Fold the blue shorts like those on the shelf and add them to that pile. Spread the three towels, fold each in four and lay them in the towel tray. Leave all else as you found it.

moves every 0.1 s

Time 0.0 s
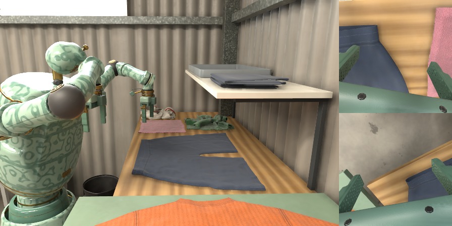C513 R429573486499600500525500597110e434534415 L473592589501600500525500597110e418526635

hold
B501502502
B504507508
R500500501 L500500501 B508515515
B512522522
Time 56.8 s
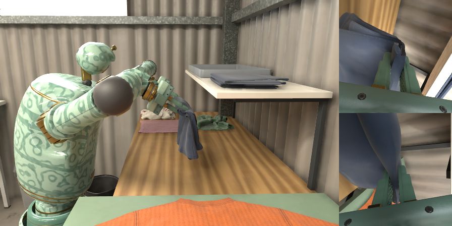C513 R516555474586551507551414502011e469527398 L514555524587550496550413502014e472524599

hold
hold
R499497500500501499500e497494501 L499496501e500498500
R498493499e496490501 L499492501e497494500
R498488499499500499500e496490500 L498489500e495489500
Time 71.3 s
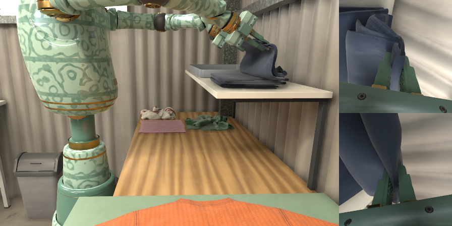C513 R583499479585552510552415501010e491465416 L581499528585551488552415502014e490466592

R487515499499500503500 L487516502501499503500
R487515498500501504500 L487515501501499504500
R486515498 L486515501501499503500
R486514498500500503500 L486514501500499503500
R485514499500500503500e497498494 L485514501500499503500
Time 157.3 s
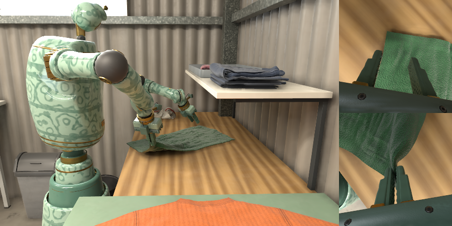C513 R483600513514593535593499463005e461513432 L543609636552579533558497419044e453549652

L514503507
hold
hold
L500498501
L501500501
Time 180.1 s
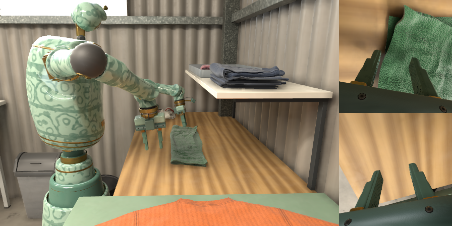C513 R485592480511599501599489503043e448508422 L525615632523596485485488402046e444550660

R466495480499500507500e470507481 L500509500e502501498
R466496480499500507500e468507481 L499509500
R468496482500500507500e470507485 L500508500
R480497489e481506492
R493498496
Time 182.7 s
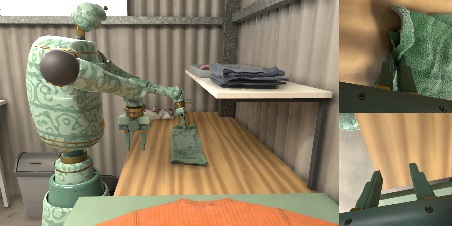C513 R471590471500600500600500503043e432512413 L525617627522596484484488402007e445551658

L499477494
L499476493499500499500
L498478488499500498500
L497479484499501498500
L497479482499501498500
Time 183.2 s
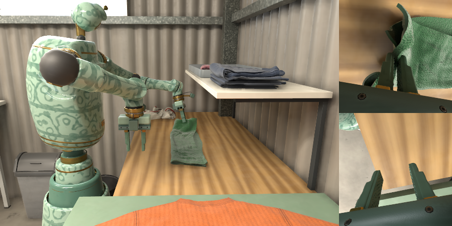C513 R471590471500600500600500503043e432512413 L524604621526595483483487402007e444547661

L497480481498500497500
L496482477498500497500
L496482473498500497500
L496483471498500496500
L496484471498500496500
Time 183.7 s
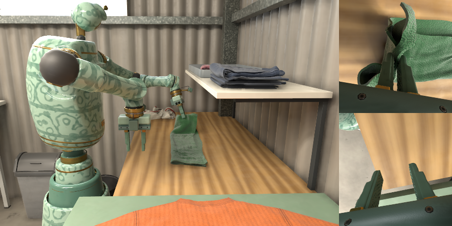C513 R471590471500600500600500503043e432512413 L522595607532592480483485403007e445546661

L497487473498500496500
L497491475498500497500
L497492476497501497500
L497492476498501496500
L497492476498500496500
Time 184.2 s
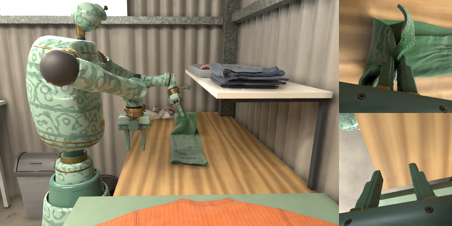C513 R471590471500600500600500503043e432512413 L521590594538590476481483403007e448547657

L498492477498500497500
L499495486
hold
hold
L499500501500500499500
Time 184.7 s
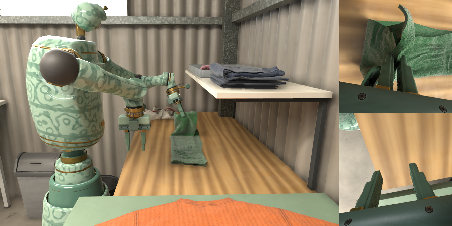C513 R471590471500600500600500503043e432512413 L521588588540588475480481404007e450548655

L499500500
hold
hold
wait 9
L499498489499500500500
L498496477499500499500
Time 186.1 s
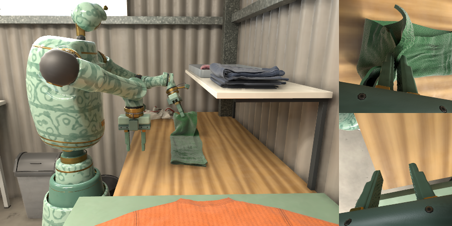C513 R470590471500600500600500503043e432512413 L521588585541587474480481404007e450548654

L498495472499501498500
L498496473498501499500
L498496474498500499500
L498496473498500499500
L498498472
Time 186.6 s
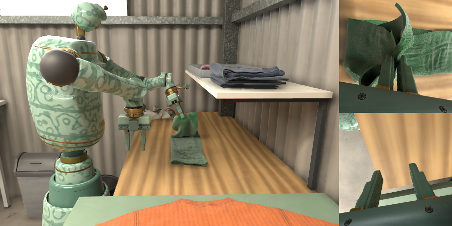C513 R471590471500600500600500503043e432512413 L520586571542586471479478405007e456550646

L499500473499500501500
L500500474499500502500
L499500473498501502500
L499500473498501502500
L499500474
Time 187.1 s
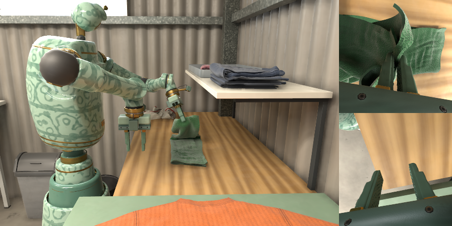C513 R471590471500600500600500503043e432512413 L520586554539587469479475405007e462551635

L500502475499500501500
L500504476499500502500
L500505476499500502500
L500505476498500502500
L500504475
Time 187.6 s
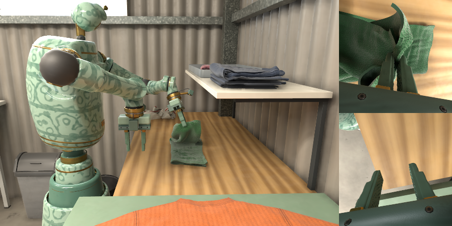C513 R471590471500600500600500503043e432512413 L520589542536587467480473406007e466552623

L500505475499500501500
L501508474498500502500
L501511473498501502500
L501513472498500502500
L501513472
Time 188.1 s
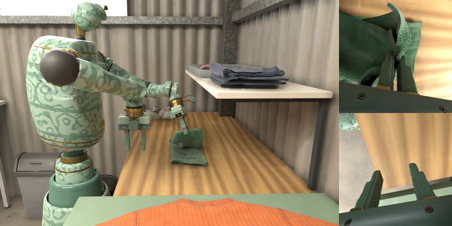C513 R471590471500600500600500503043e432512413 L521594527533588465481469407007e467553610

L500515475499500501500
L500516480499500501500
L501517482498500501500
L501517483498500501500
L501519487
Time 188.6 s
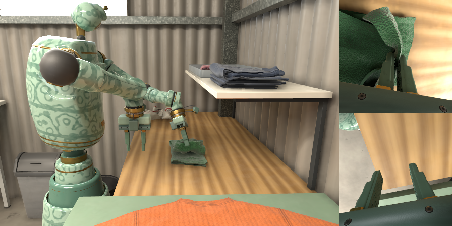C513 R471590471500600500600500503043e432512413 L522604515530588462482467407006e465555597

L500520491
L500520493499500500500
L500518495
L500511497
hold
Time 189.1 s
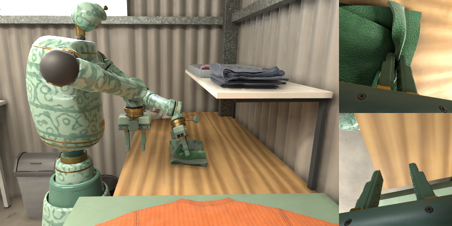C513 R471590471500600500600500503043e432512413 L522613512530588462482466408006e463557591

hold
hold
hold
L499499496500502500500
L499498493500504500516
L499497491
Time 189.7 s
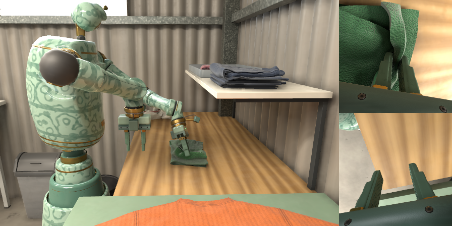C513 R471590471500600500600500503043e432512413 L522613510529588461478466408022e463556590

L498497491500501500521
L498497492
L499497493500500500511
L499497492
L499497491
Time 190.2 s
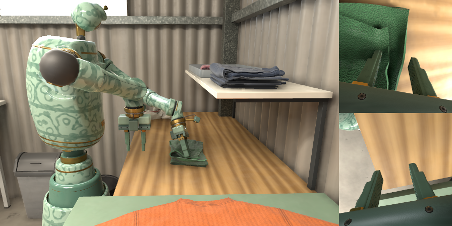C513 R471590471500600500600500503043e432512413 L521612506528588461478466408044e463555585

L499498490499500500500
L499499488498500499500
L499499488498500499500
L498497490498501499503
L499483499501500499500
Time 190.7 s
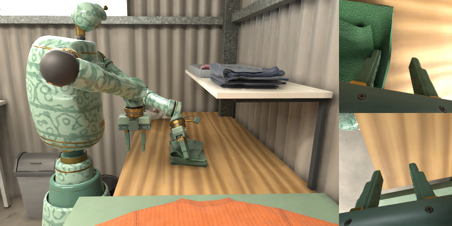C513 R471590471500600500600500503043e432512413 L521610500529586459477464409047e462554580

L499472510504498499500
L500478525505497500500
L502490535504497501504
L503495540504497502500
L502496541504497502503
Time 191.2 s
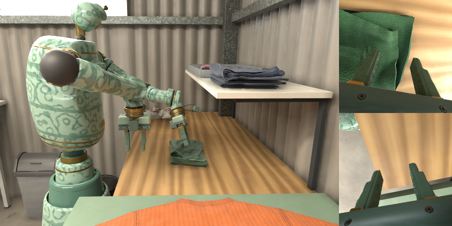C513 R471590471500600500600500503043e432512413 L521602513530589466482471406051e466553593

L502497541504496502500
L502497540503496502500
L502497540503497502500
L502498541504497502504
L502501541503497503500
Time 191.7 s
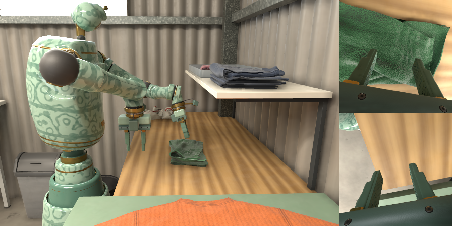C513 R471590471500600500600500503043e432512413 L523600538529592475490477403058e466554610

L502504541502497504500
L502506542502497505500
L502507542502498505504
L501507541502498505500
L501506538501497505500
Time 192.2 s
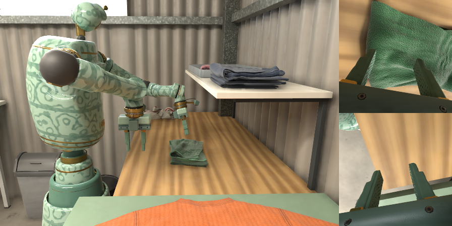C513 R471590471500600500600500503043e432512413 L524604558523595479496479402062e464554626

L501503524
L500501508
L500500500501500500500
hold
L500501500
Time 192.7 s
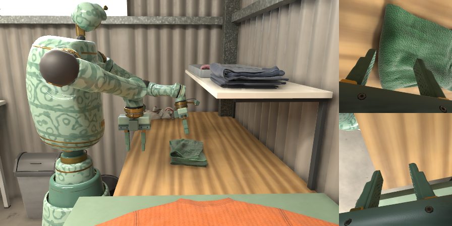C513 R471590471500600500600500503043e432512413 L524605564521596480498480402062e463554629

L499508499501500501500
L499515497502500502500
L500518496503500502500
L500518497503499502500
L500516499
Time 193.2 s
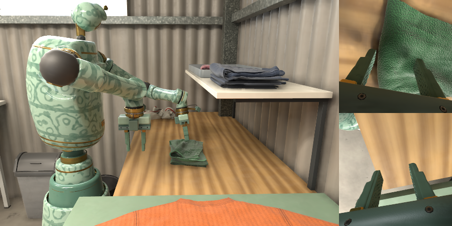C513 R471590471500600500600500503043e432512413 L524613563518597484499484401062e463556624

L500513500
L499512500
L499511500
L500506500
L500502500
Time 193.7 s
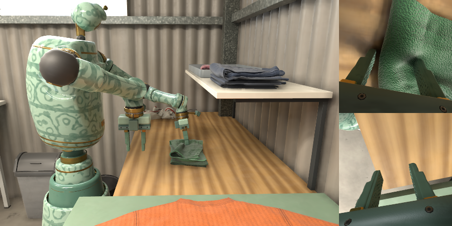C513 R470590471500600500600500503043e432512413 L524618563518597484499483401062e462558622

hold
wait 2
L499501498499500500494
L500501497498500500488
L500501497498500500500
L500501497498501500493
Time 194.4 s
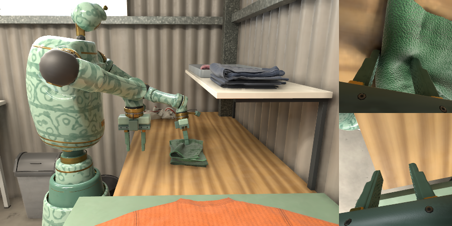C513 R470590471500600500600500503043e432512413 L524618562518596480499480402043e462558622

L500501497498501500500
L499501497497500500493
L499501496497500500500
L499501497497501500494
L499501496495501500500
